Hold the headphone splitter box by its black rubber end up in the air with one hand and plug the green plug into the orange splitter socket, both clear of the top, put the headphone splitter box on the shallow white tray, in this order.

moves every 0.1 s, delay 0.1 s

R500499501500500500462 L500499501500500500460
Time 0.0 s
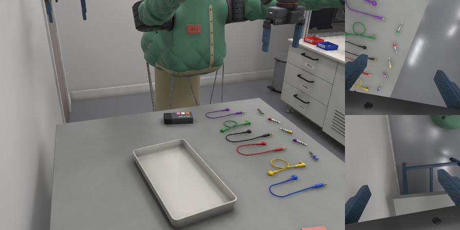C527 R400555559500600500592500540110e518502525 L586568509500600500592500540110e677531595

R505505496498501498500 L498501500500502500460
R512514487494504496500 L496505499500505500460
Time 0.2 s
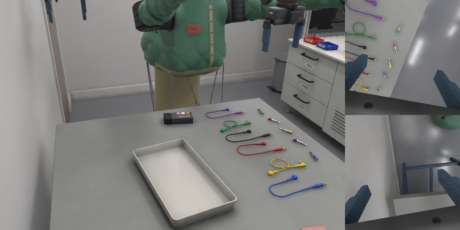C527 R400556559500600500592500540110e518502525 L585568509500600500592500540110e676531594

R520523476491507494500 L493509497500509500460
R527530467489508491500 L491511495500511500460
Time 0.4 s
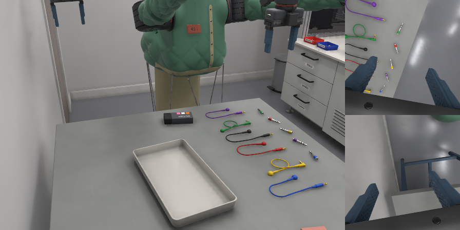C527 R405561553505600493594498535072e521504525 L584571508500600500594500533070e675533593

R532535461488511487500 L489513494500513500460
R533538458488514485500 L488515493499515500473
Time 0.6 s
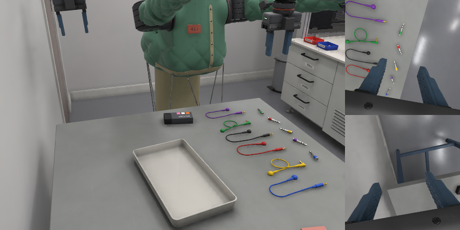C527 R410567547511598486595494530072e523506525 L582573507500600500596500526041e675534592

R531540457489517482500e511508502 L487517492499517500500
R530540456490520479500e502489507 L486519492500519500500
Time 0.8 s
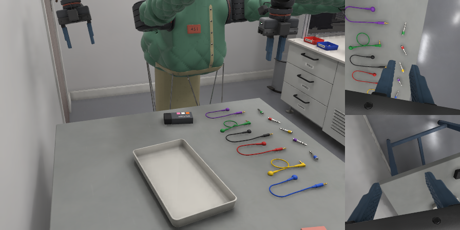C527 R417576537520595477597484520072e525508525 L579577505500600500599500514025e673536589

R528538457493523476500e496490503 L485519492500520500500
R527535459496526475500e495501497 L486519492500520500500
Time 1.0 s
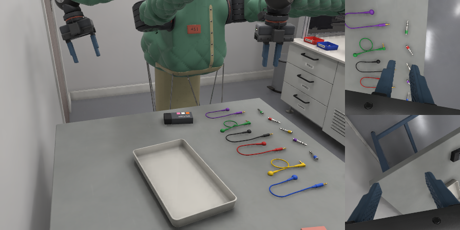C527 R425587525534587465593465502072e524505526 L575582502500600500600500496025e670540585

R526532463500526474500e490489501 L487519492500520500500
R525526467504525475500e487477506 L488519493500520500500
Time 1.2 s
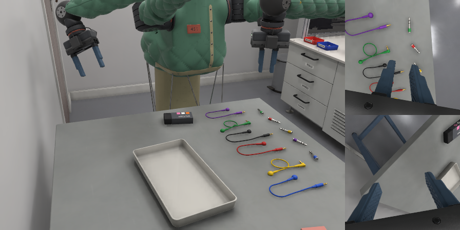C527 R431595517542580458584448485072e521503526 L573587500500600501598500481025e667543582

R527521471507524476500e492483506 L487519494499520500500
R528516475510522477500 L489516494499520501500
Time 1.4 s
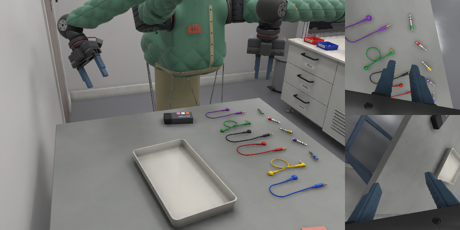C527 R436600510549574454569435467072e518498527 L570591498501600500594500466025e665546580

R530514478513520477500 L490517494500520501500
R531512479515519477500 L490517493500520500500e488513489
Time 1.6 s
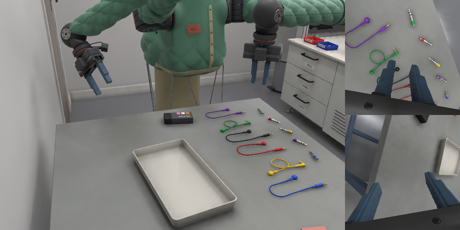C527 R443604505554570453550429451072e518497528 L567595497500600500588500452025e664549578

R532510483517516477500 L490517494500520500500e489512490
R534507486520514477500 L490516495499521500500e490514491
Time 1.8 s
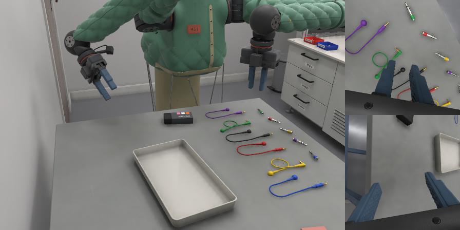C527 R450607501560566455531429437072e517496528 L565600495500600501579500439025e661550576

R536504488522511478500 L491515496499520500500e491513492
R539503491524508479500 L492514496500519500500
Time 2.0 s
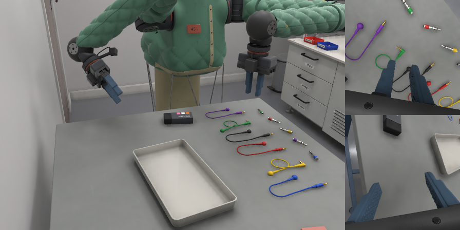C527 R456608498565564459518435427072e517495529 L563602494500600500571500430025e661551575

R543501493527505481500 L493513496500519500500
R547500495530502485500 L494513497500518500500
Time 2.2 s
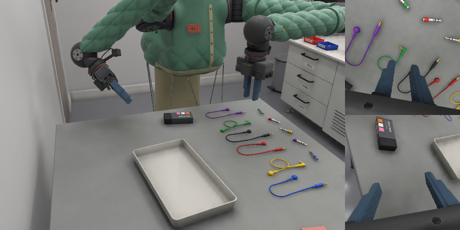C527 R464609496573560467504448414072e517493530 L562606493500600500560500420025e659553574

R552499499529499493500 L495510497499516500500
R556499503527496501500 L496508498499513500500
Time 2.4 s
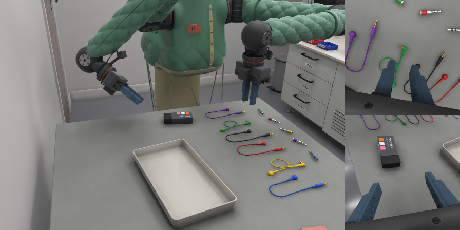C527 R478609495578560484500474403072e525492534 L560609491500600500547500412025e657556572

R551499507522494507500e549509526 L497506500500511500500
R541500508516494510500e534498526 L498505500500509500500
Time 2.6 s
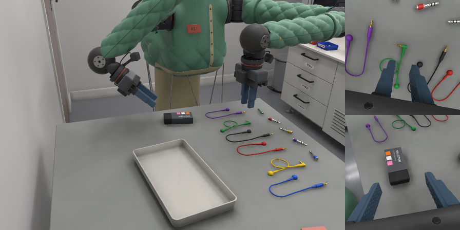C527 R490610497575566499506492400072e536493541 L559611491500600500539500408025e656557572

R523499506508496508500e514493517 L498503500500506500500
R508499503503499503500e504498505
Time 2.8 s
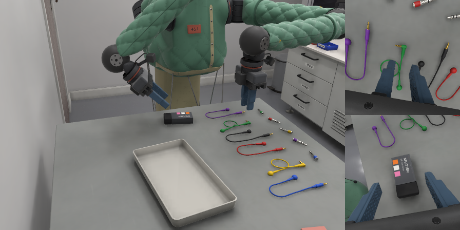C527 R495610498571570505509498400072e539492544 L559612491500600500535500406025e656558571

R501499501 L498499501
hold
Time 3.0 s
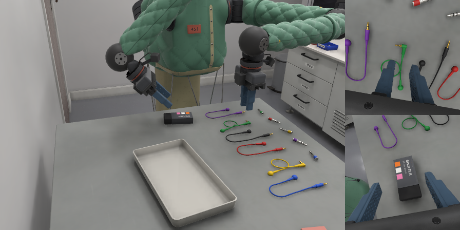C527 R496610498570571506509500400072e539490546 L559612491500600500534500406025e656558571

hold
L501498501
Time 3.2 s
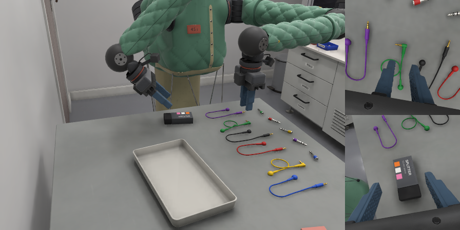C527 R496610498571571506509500400072e540490546 L559612491500600500534500406025e655558571

R500498502
R500497503 L501496503
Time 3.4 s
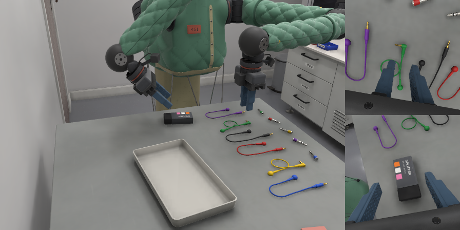C527 R496610498571571506509500400072e540490546 L559612491500600500534500406025e656558571

hold
hold
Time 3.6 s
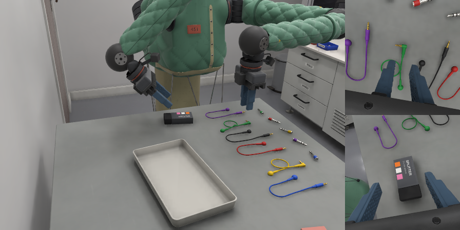C527 R496609498571571506509500400072e540490546 L559612491500600500534500406025e656558572

R500498501
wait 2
R499506500500499500500 L499506500500498500500
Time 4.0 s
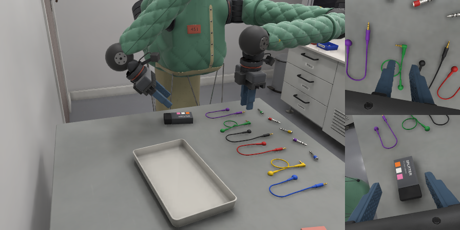C527 R496609498571571506509500400072e540490546 L559612491500600500534500406025e656558572

R498517497500498500500 L498517498500496501500e496510497
R498525496 L498525498500496501500e497516497
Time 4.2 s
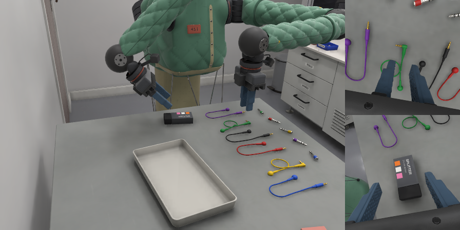C527 R496612498570571507510500400072e539491546 L559614491500600500536500407025e656559571

R499527498e498514485 L499527499499497500500e497519498
R500524501e498521484 L499523501499498500500e497517498
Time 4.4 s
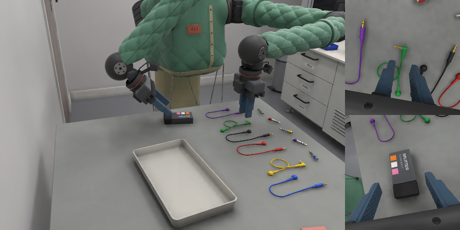C527 R495618497570571508510500401072e538494542 L558620490499600500539501408025e655561571

R500517502e501521487 L500517502
R500509502e501513491 L500508501
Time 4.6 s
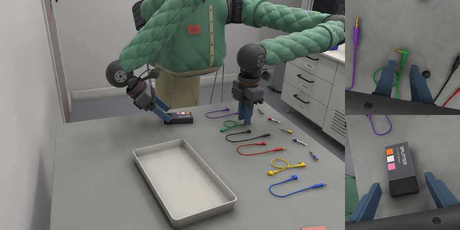C527 R495623497571570508511500401072e538498539 L558625490500600500540500408025e655564571

hold
L500499502
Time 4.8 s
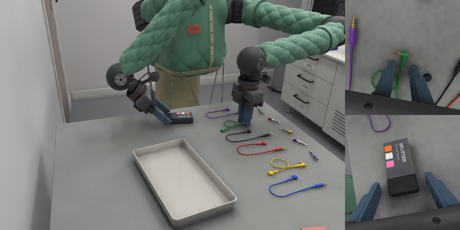C527 R495625497571570507510500401072e537500537 L558627490499600500540500408025e655565571

hold
hold
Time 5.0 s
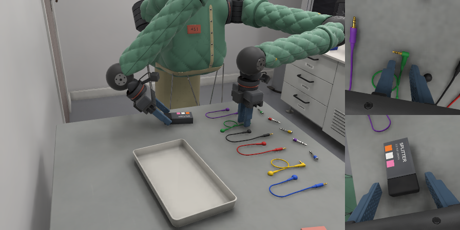C527 R495625497571571507510500401072e537500537 L558627490500600500540500408025e655565571

hold
hold
R500498501 L500499501
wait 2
R500501501 L500500501
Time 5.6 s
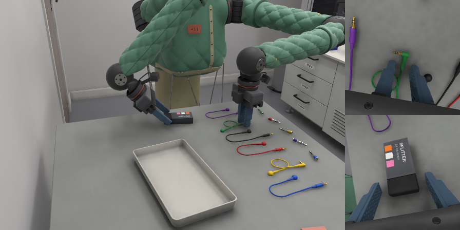C527 R495625497570571507510500401072e537500537 L558627490500600500540500408025e655566571

R500503501500500501460 L500501502500500499475
R500502501500500501460 L500501502
